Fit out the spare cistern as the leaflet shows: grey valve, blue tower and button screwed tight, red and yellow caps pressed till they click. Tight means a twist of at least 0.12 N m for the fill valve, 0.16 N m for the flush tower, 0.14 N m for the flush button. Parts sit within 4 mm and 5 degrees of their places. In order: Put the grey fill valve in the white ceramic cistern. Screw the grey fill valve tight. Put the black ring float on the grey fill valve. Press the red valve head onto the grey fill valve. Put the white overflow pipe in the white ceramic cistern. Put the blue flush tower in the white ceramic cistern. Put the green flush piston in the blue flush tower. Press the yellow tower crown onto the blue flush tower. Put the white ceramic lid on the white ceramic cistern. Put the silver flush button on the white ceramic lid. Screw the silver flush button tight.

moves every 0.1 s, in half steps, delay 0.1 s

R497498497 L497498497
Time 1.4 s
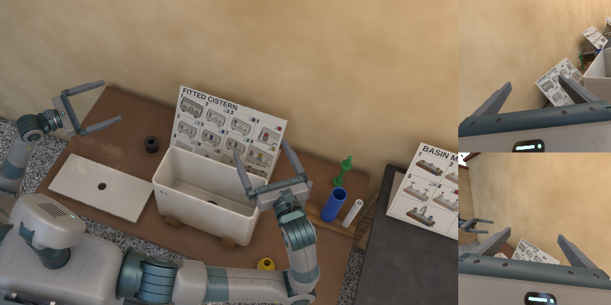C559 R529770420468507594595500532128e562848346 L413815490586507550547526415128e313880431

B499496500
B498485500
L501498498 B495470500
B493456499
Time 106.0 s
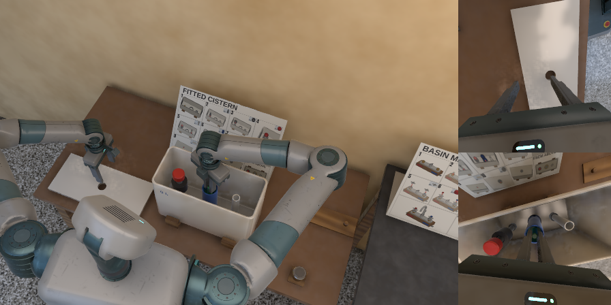C559 R495856432500600500572500431015e574772405 L396897468500600500465500406085e329790432

hold
R503480497500496500500
R504458495499492502505
R513428491501480502500
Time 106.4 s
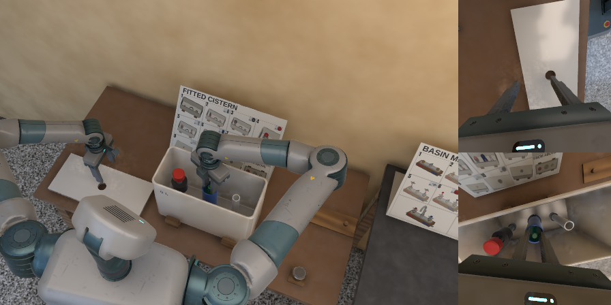C559 R496855432500600500573500431032e574772405 L396897468500600500465500406085e329790432

R523408486500466500504
R541398479500456500500
R558400473500450500503
R575414463500448500500e561454432
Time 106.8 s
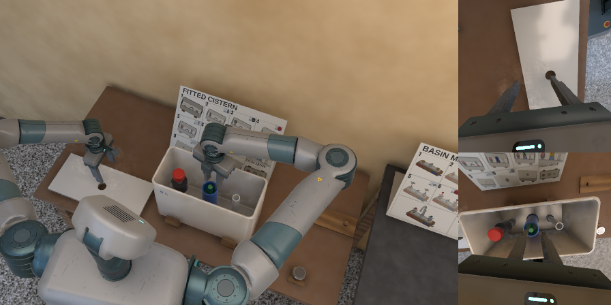C559 R499842430500600500583500445038e578765402 L396897468500600500465500406085e329790432

R589430459500448500504e571464418
R601448452498448499500
R608464450498448499503
R610478448500448500500
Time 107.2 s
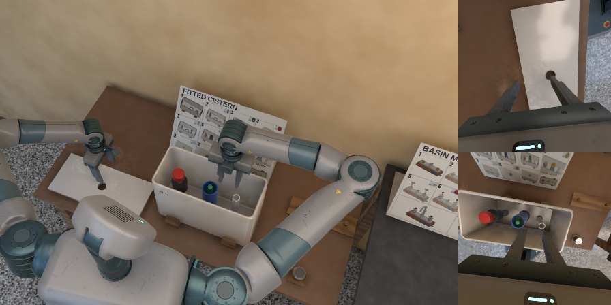C559 R513831424500600500595500470045e588759390 L396897468500600500465500406085e329790432

R611490446500448500504
R610502444502448499500
R606512443505448495503e561520382
R600524441508448494500
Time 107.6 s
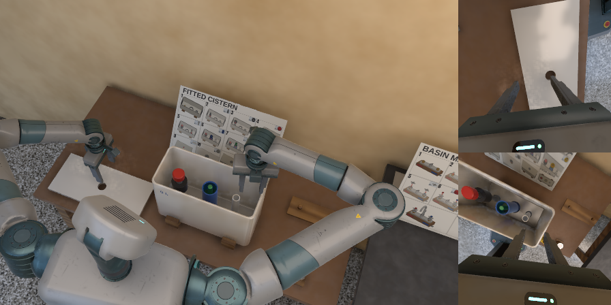C559 R530830417499600501600501498052e601761372 L396897468500600500465500406085e329790432

R594534440511448491504
R585546437510450488500
R577556435510450488503
R565566433509450490500
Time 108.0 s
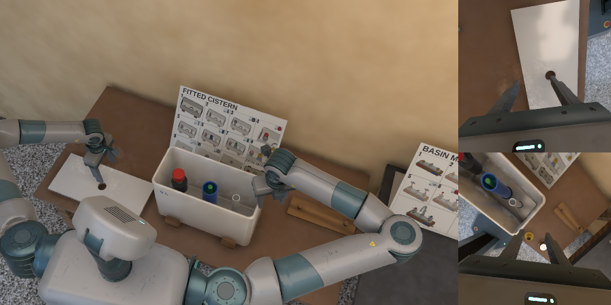C559 R545835408503600507597496525059e609765353 L396897468500600500465500406085e329790432

R555574432507450496500
R540580432506450502500
R531584434504452509500
R521588435502452515500
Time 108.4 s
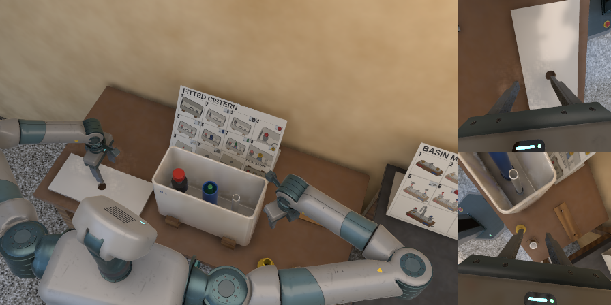C559 R554847398502599511586493550059e614772334 L396897468500600500465500406085e329790432

R513588439503452518503
R507590440505452520500
R502590442507452521500
R498592441509452521500
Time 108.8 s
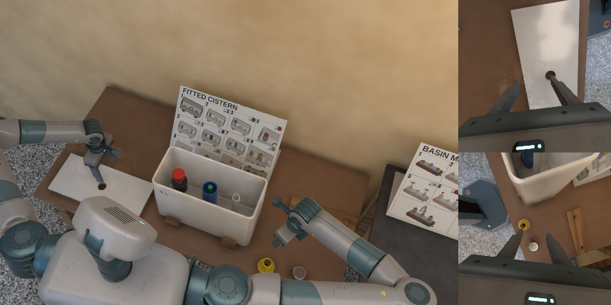C559 R556861388490599511571499570062e614776317 L396897468500600500465500406085e329790432

R495592445511452520500
R488592453513454520500
R483592466513456518500
R478582481512462516500
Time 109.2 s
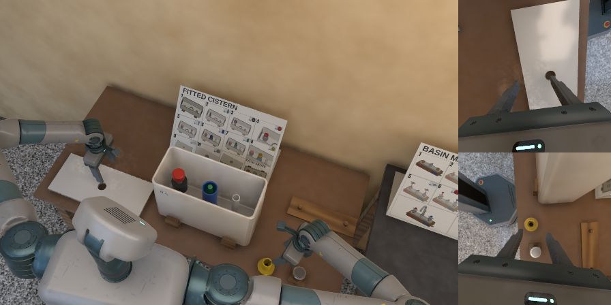C559 R555876380476596512551502586062e613777307 L396897468500600500465500406085e329790432

R479566494511470513500
R484542498508480509500
R490522499
hold
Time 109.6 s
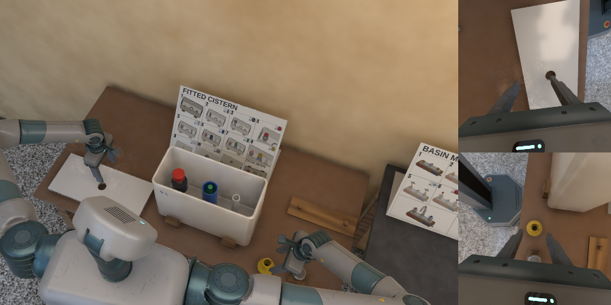C559 R552887379467594512536501593062e614779309 L396897468500600500465500406085e330790432

hold
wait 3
R498498499
R496496501
hold
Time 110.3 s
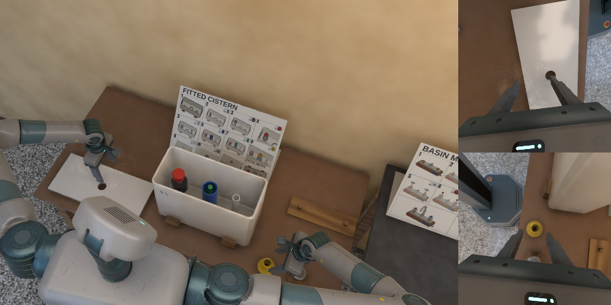C559 R552887379467593513535500594062e614780309 L396897468500600500465500406085e329790432

hold
hold
hold
R489522501
R482546505e505514547
